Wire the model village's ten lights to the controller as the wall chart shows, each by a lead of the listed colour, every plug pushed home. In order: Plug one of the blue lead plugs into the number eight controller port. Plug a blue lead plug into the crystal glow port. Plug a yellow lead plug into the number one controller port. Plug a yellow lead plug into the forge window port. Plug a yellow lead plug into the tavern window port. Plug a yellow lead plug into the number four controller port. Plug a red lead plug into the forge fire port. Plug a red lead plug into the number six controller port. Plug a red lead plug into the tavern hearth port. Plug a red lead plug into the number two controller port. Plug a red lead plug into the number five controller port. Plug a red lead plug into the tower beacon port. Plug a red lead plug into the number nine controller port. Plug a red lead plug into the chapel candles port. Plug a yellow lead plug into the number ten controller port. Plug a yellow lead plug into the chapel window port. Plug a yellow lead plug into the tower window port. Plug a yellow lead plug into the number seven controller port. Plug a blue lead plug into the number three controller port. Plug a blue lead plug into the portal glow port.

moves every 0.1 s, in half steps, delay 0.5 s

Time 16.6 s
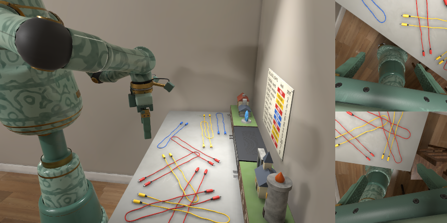C521 R477580415499600500519500402110e444506354 L464596507500600501519501402110e405558546

hold
B501501499
B503505497
B507509493
B511514489
B514518486
R501500502 L501500502 B517522483
B520526481
B522529478
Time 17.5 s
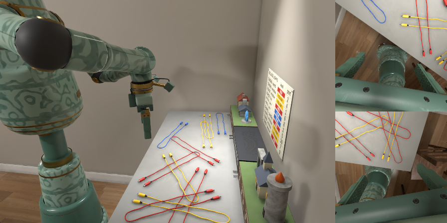C521 R478580416499600500518500402110e444506354 L465596507500600501518501402110e406558546

B525532475
B527535474
B529537472
B530538471
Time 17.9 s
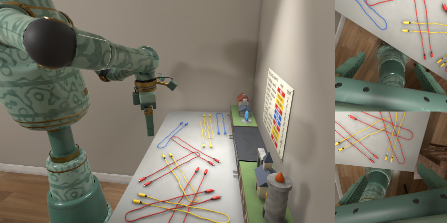C521 R480580421499600500514500401110e444506360 L472596512500600501514501401110e414557553

B531539470
B532540469
B531539470
B530538471
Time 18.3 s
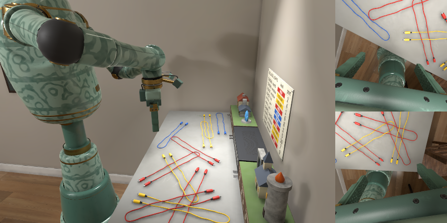C521 R485580428499600500506500400110e445506370 L484596521500600501506501400110e428557565

B529537472
B528536472
B526533475
B524531477
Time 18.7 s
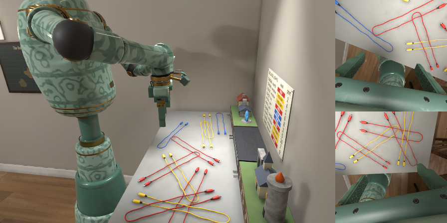C521 R492580437499600500497500400110e447506382 L499596529500600501497501400110e448557578

B521527479
B518524482
B515520485
B512515488
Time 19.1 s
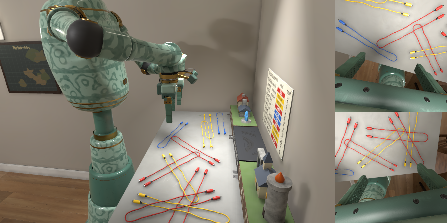C521 R499580444499600500489500401110e449506394 L514596535500600500489500401110e467557589

B509511492
B505506496
hold
hold
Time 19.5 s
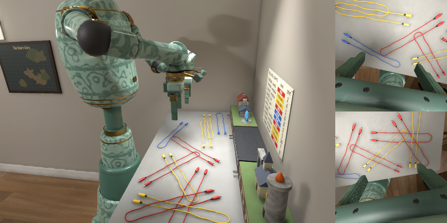C521 R505580449499600500483500401110e452506402 L525596539500600500483500401110e482557596

hold
R500504500 L500504500e509498506
R501516502e502514501 L501516502e520500518
R499530502e502528499 L499530502e527508522
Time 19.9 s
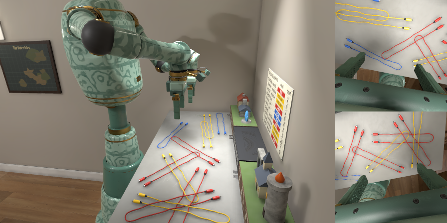C521 R507580451499600500481500402110e453506406 L529596541500600500481500402110e489557599

R498542499e502538499 L498542499e527518522
R499550498e502544499 L498550499e524522519
R500548500e504544501 L500550500e519524515
R499544502e504542499 L500544500e516526511
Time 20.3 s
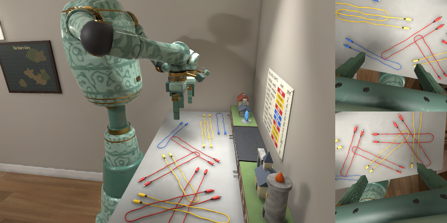C521 R507581451499600500481500402110e453506406 L529596540500600501481501402110e489557599

R499540502e502540499 L500540500e516528509
R500538500e502540499 L498540499e516528509
R500540500e502542499 L499540502e516528509
R500540500e502542499 L499540502e516528509
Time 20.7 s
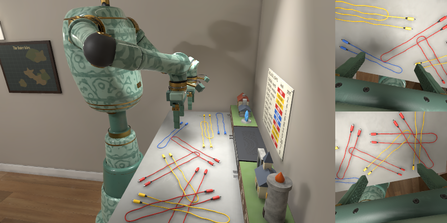C521 R507591451499600500481500402110e454514406 L529606540500600501481501402110e495561603

R498540499e503540497 L500538500e517528507
R498540499e503540497 L498540499e517528507
R500542500e502542499 L498540499499500502500e517526507
R500538500e502540499 L500538500e517524507
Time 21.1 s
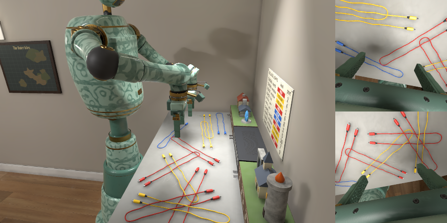C521 R507600451499600500481500402110e454522406 L529616540500600501481501402110e498566605

R499536502e503538497 L499536502e521520508
R499528502e501536496 L499528502e524518511
R500516500e501526496 L500516500e525506509
R498504499 Le515494504
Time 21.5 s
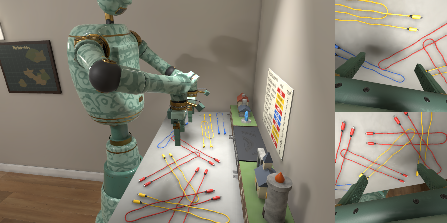C521 R507609451499600500481500402110e455531405 L529625540500600501481501402110e502573607

hold
hold
hold
hold
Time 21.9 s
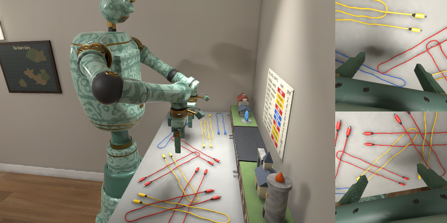C521 R507616451500600500481500402110e455540404 L529632540500600501481500402110e506577609

hold
R499500504502502501500
R497500512506506502500
R497500520512512501500
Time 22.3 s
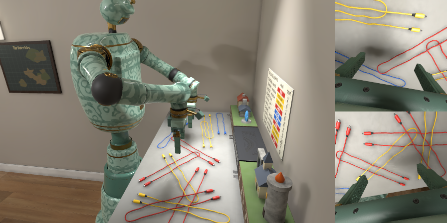C521 R507616451500600500481500402110e455541404 L529632540500600501481500402110e508576609

R496498528518518503500
R494496536522524504500e496502499
R494492544526530505500e496500499
R496488553531536508500e494506498
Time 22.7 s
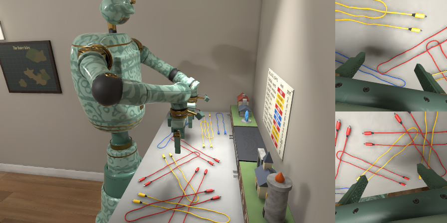C521 R507616451499600501480501402110e455541404 L529632540500600500481500402110e508577609

R498484560536542512500e492508498
R501476565541548515500e490508497
R507466566545554518500e488508497
R511456567548560521500e485510496
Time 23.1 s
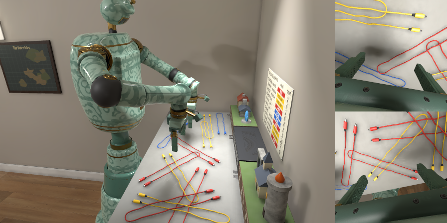C521 R506616458498599515465513407110e454542404 L529632540499600501481500402110e508577609

R519446565553564527500e483510495
R527436561559570535500e481512495
R538428552561574542500e483512495
R550420538564576547500e481510495
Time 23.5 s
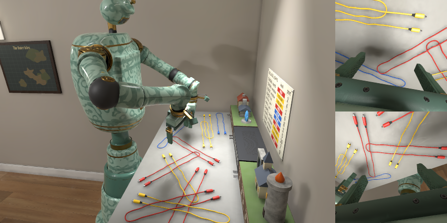C521 R506612471498591542435530430110e453543403 L529632540499600501481500402110e508577609

R560414523569578552500e480512497 L499498502
R567414504571578559500e478512496
R575418483576578564500e478512496
R581426462581578568500e480512497
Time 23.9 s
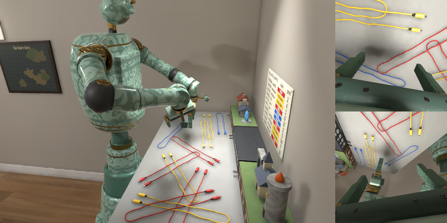C521 R511599485508569572405528484110e450545403 L529632540499600500481500402110e508577609

R582436442584580571500
R578450426586576571500
R574464412590574572500
R566482402590572572500
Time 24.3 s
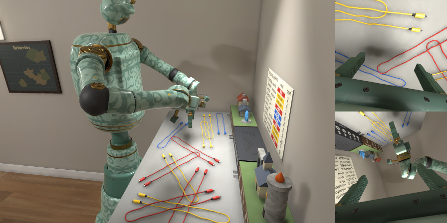C521 R524582488534537587412480543110e446547402 L529632540500600500481500402110e508576610

R553500398591570570500
R540518401591568568500
R525532409590566566500
R510542418586566565500
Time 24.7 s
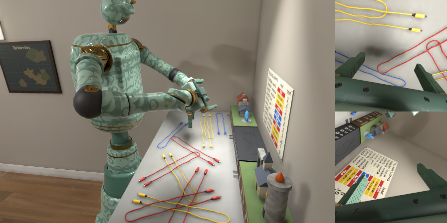C521 R541570475568514572471415544110e442549401 L529632540499600500481500402110e508577610

R495552428580564563500
R480556438574562562500
R466560449567560560500
R455556459555558557500
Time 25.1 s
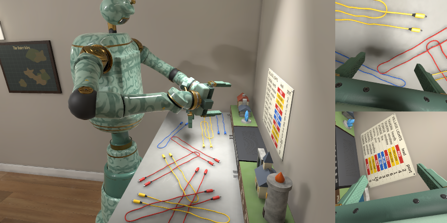C521 R552571454590519540529407478110e438549400 L529632540499600500481500402110e508577610

R447548465545554554500
R443538472534548551500
R444530476523542546500
R446522479516536540500
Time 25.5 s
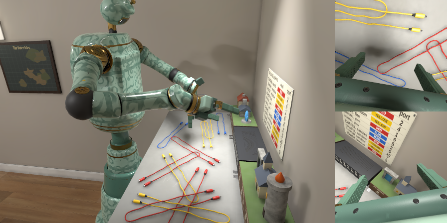C521 R550582439588545516538456418110e437549400 L529632540499600501481500402110e508577610

R448514479509530534500
R451510482505524528500
R457504484503520526500e500498500
R462502488502518521500
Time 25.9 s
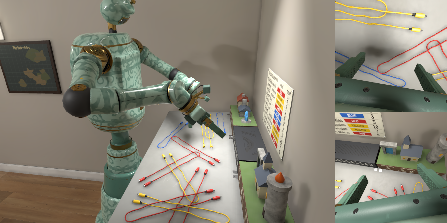C521 R539592432568573504511495401110e436547399 L529632540499600501481500402110e508577610

R468500489500514516500
R475498491498510514500
R483498493499508510500
R490500497500504506500
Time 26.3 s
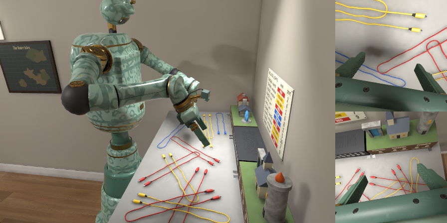C521 R528595427550587497490502401110e435545399 L529632540499600501481500402110e508577610

hold
R498498499
hold
hold
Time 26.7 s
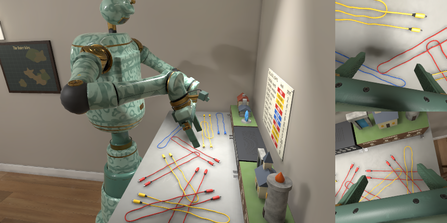C521 R522595425538592493480501402110e435544398 L529632540499600501481500402110e508576610

hold
R500506500e502510501 L500506500e506500502
R500518500e502526501 L498518499e514504504
R500534500e502542499 L498534499e519514505
R499548502e502550499 L500546500e520524503
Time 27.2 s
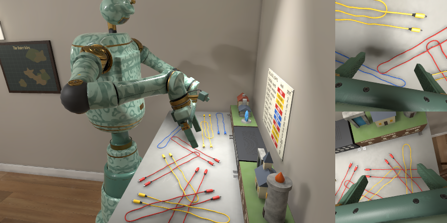C521 R521595425537593492479500402110e435544398 L529632540499600501481500402110e508576610

R500556500e502552499 L499556502e516532502
R500552500e502548499 L499552502e514534502
R498544501e503544497 L500542500e514532502
R498538501e503542497 L500538500e514530502
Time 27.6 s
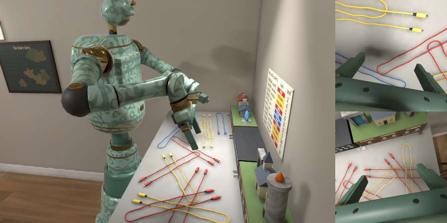C521 R521598425537593492479500402110e435546398 L528635540500600501481500402110e509577610

R500538500e505542497 L498538501e514530502
R500538500e505540497 L498538501e516530502
R498536499e503540497 L500536500e518528501
R498528499e503538497 L500528500e520524501
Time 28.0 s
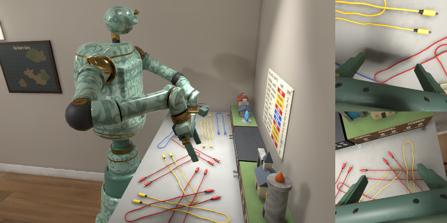C521 R521610425537593492479500402110e436557398 L529646540500600501481501402110e513583610

Re503524497 L500512500e518508501
Le510496501
hold
hold
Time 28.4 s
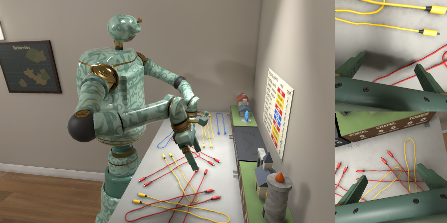C521 R521618425537593492479500402110e436566397 L529655540500600501481500402110e516590611

hold
L496470505501506498460
L497442512499516496460
L523448521496538491460
